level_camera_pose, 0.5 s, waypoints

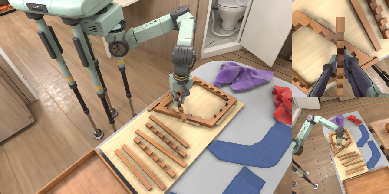R 95 643 553, -1 100 1, -99 -1 -14, 17. Camera 735, -6 74 67, 100 9 0
R524661388499600501401499486017

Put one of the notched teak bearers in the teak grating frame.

R556661403499600501419500441000
